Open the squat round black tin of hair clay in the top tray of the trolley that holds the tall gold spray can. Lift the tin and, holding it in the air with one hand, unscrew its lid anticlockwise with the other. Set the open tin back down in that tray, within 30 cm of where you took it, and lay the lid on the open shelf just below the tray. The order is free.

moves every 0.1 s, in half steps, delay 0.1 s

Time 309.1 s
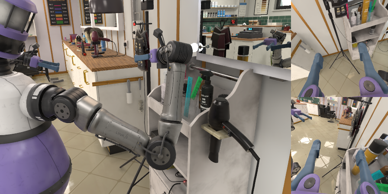C518 R503534480457521588591509542100e511598408 L385552542588535531534499406100e289597531

hold
R500496500 L500496500
R500488500e500488500 L500488500e500488500
R500474500e499474501 L500474500e499474499
R500462500e499464501 L500462500e499462499
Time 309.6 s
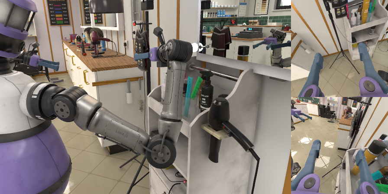C518 R503532480457521588590509542100e511596408 L385550542588535531534499406100e289596532

R500456500e501456499 L500456500e501456501
R500450500e504450499 L500450500e504452504
R500450500e504450499 L500450500e504452504
R500456500e501456499 L500456500e501456501
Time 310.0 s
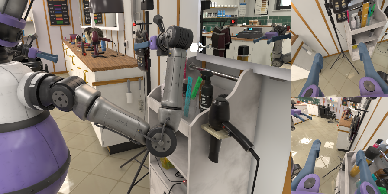C518 R503522480457521588590509542100e511587408 L385540542588535531534499406100e289586532

R500460500e500460500 L500460500e500460500
R500462500e499464501 L500462500e499462499
R500462500e499464501 L500462500e499462499
R500462500e500462500 L500462500e499462499
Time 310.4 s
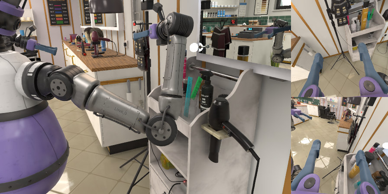C518 R503513480457521588590509542100e511577408 L385530542588535531534499406100e290577532

R500462500e500462500 L500462500e500462500
R500462500e500462500 L500462500e500462500
R500460500e500460500 L500460500e500460500
R500460500e500460500 L500460500e500460500
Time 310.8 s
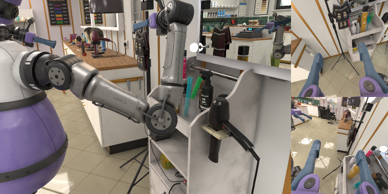C518 R503504480457521588590509542100e511569408 L385522542588535531534499406100e289568532

R500462500e500462500 L500462500e499462499
R500466500e497464500 L500466500e499464499
R500472500e494472500 L500472500e497470494
R500482500e494482500 L500482500e497480494
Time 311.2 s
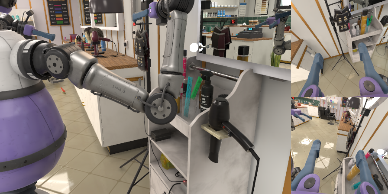C518 R503496480457521588590509542100e511560408 L385514542588535531534499406100e289560532

hold
hold
hold
hold
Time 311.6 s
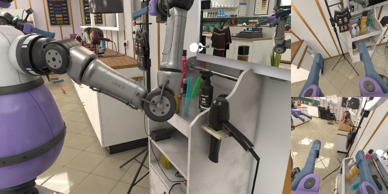C518 R503495480458521588591509542100e511558408 L385512542588535531534499406100e289557531

hold
R509502510507496505460
R521504521518492511460
R539506535533488519460
R554508548543482524460
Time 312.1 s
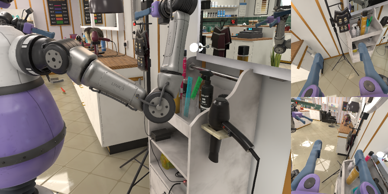C518 R505495482454514588589510545084e509561409 L385512542588535531534499406100e289557531

R566514559548480524500
R574520565548480521500
R579528564539484514500
R579534561527488503500 L500500500
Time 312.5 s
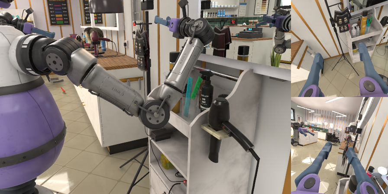C518 R519498495442475578579506561044e505570422 L385512542588535531534499406100e289557531

R577544557511492488500
R578552554496498474500
R575558548477504462500
R571564538459508451500
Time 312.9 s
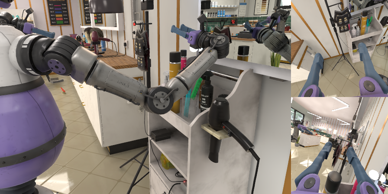C518 R536508508435472570574494567044e510561435 L385512542588535532534499406100e289557531

R562564522448510445500
R553560512444512446500
R548556506442512447500
R544552501439512447500
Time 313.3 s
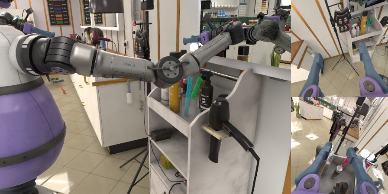C518 R549522515437522575574488566044e518538439 L385512542588535532534499406100e289557531

R537548496439512450500
R533544495438510451500
R532542493439508453500
R530540492437510454500
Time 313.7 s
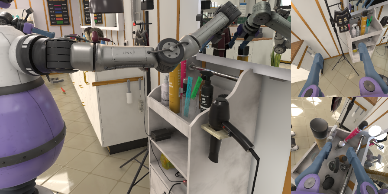C518 R558532515461573556575490566044e518526444 L385512542588535531534499406100e289557531

R526538490437510454500
R525536489437510457500
R523534487436510458500
R522530489439508458500
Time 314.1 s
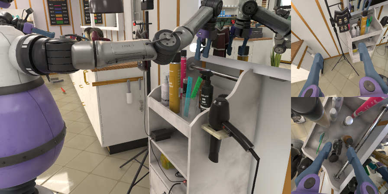C518 R564541512494599515577495564044e516520452 L385512542588535531534499406100e289557531

R519526488445508463500
R515522490455508471500
R510514494467506478500e484490527
R507508496480502486500
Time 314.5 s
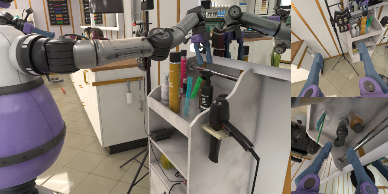C518 R568547510521594474580499560044e512519462 L385512542588535531534499406100e289557531

hold
R499502499497500500500
hold
hold
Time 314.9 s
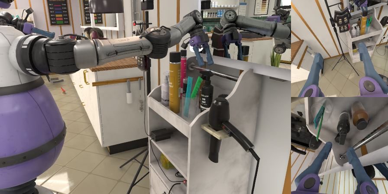C518 R569548509526590465580500560044e510518465 L385512542588535531534499406100e289557531

R506512500500492500500
R510524499500482500500
R511532498500480500500
R510534496501482501500
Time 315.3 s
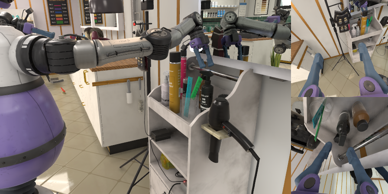C518 R570550509528590466576500565044e511519463 L385512542588535531534499406100e289557531

R506532497501488501500
R506528497
R504526499
R503524497
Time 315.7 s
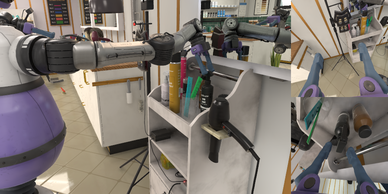C518 R572557509531590469570500571044e514523458 L385512542588535531534499406100e289557531

R500516497
R501508499
R500504500
hold
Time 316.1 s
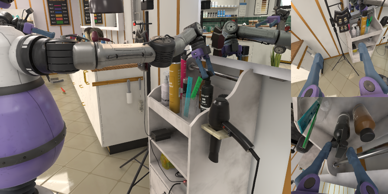C518 R572561508531590469570500571044e514525458 L385512542588535531534499406100e289557531

hold
R500500500500500500463
hold
hold
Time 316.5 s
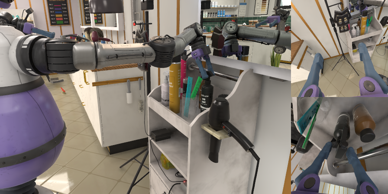C518 R572561508531590469570500571036e514525458 L385512542588535531534499406100e289557531

hold
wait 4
R500494500
R499488501
R493484504500504500500
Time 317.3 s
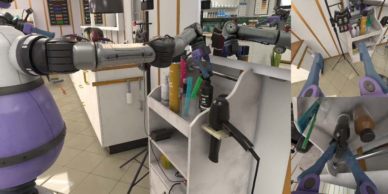C518 R572561508531590469570500571018e514525458 L385512542588535531534499406100e289557531

R484482506500510500500
R465486512499522499500
R451494520500532497500
R446498527500530500500
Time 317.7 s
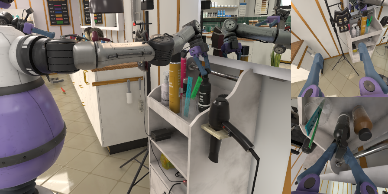C518 R568558510528590466576500565018e513524460 L385512542588535531534499406100e289557531

R449498532501524501500e483494532
R454498538500516500500e482486534
R459498544e475488541
R465496548e469490541
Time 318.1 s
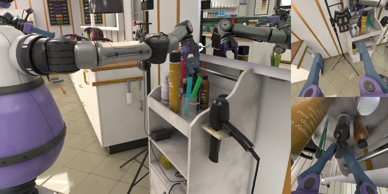C518 R557558517522590462587500549018e509522467 L385512542588535531534499406100e289557531

R468500545500498500500
R478504530
R489510515501498499500
R497512505
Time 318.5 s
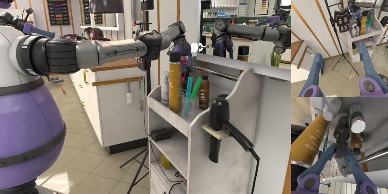C518 R550559526522590461587500550018e503521476 L385512542588535531534499406100e289557531

R500510503
R499506501
R499504501499500501525
hold
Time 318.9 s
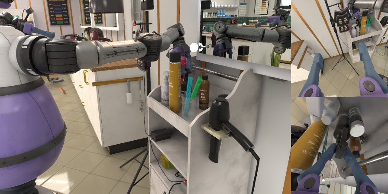C518 R550561527522590462587500550018e503522476 L385512542588535531534499406100e289557531

R500500500500500500500
hold
R500502497
hold
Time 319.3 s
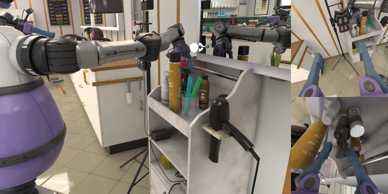C518 R550561527522590462587500550043e503522476 L385512542588535531534499406100e289557531

R500500500
hold
hold
R501486499503498500500
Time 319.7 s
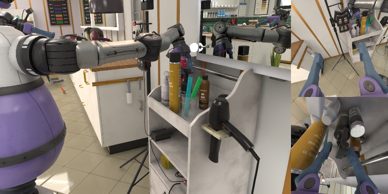C518 R550562526522590462587500550043e503522476 L385512542588535531534499406100e289557531

R501470499507496502510
R506454497513488502500
R511444498515476505500
R519446497516458509500
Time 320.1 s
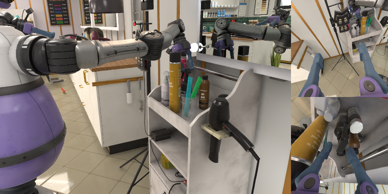C518 R550556526523592468584498554043e506520472 L385512542588535531534499406100e289557531

R523452498513444512500
R526462499508436512500
R528470502504432513500
R528480502501430510500
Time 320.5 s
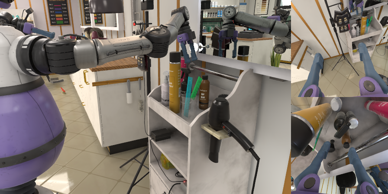C518 R555545526524596486557497582053e511516464 L385512542588535531534499406100e289557531

R527486500501428507500
R527492500501428504500
R527498500501428501500
R528506499501428499500
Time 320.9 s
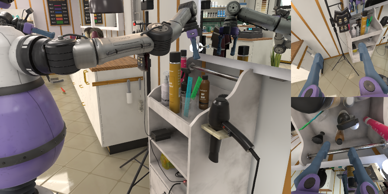C518 R561541526521598500506499600053e512514460 L385512542588535531534499406100e289557531

R526512499501428499500
R526518496502430496500
R524526497502436493500
R521538497500450494500
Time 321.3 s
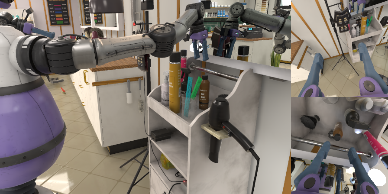C518 R567544526520597512453498589053e515516455 L385512542588535531534499406100e289557531

R516544499502464496500
R510540499500482497500
R503528500
R500514500
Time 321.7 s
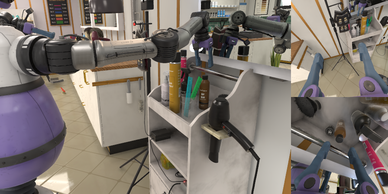C518 R571552525519597518431500572053e516520451 L385512542588535531534499406100e289557531

R500506500500500500500
hold
hold
R503512503
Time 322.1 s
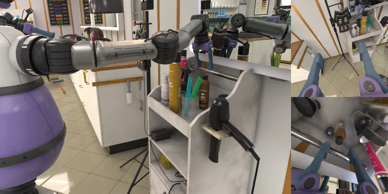C518 R571555525519597518430500572053e516521451 L385512542588535531534499406100e289557531

R504526504
R505536503
R507538505
R504534504
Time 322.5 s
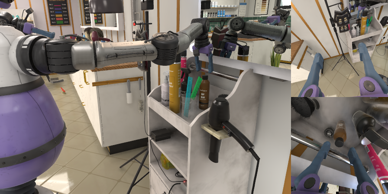C518 R571559526519597518430500572053e516522452 L385512542588535531534499406100e289557531

R503528503
R503526503
R503522503
R501516501
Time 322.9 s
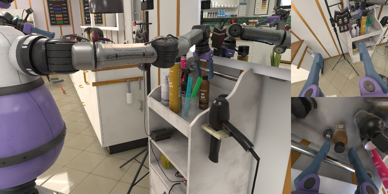C518 R572566527519597518431500572053e516525452 L385512542588535531534499406100e289557531

R500510500
R500504500
hold
R500500500500500500465
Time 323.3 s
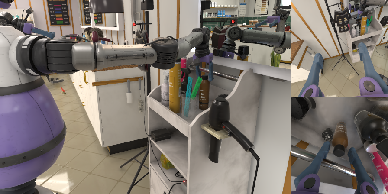C518 R572569527519597518430500572053e516526452 L385512542588535531534499406100e289557531

hold
hold
hold
hold
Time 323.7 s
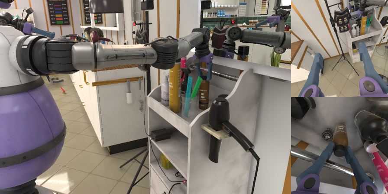C518 R572569527519597518430500572028e516526452 L385512542588535531534499406100e289557531

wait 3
R500494500
R499488501
R497482505
R492480509
R485484519
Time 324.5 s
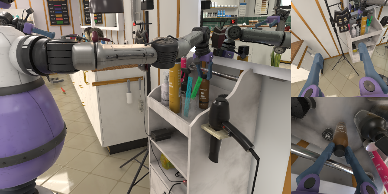C518 R572567527519597518430500572028e516525453 L385512542588535531534499406100e289557531

R480492526
R477496531
R477498528
R483502520
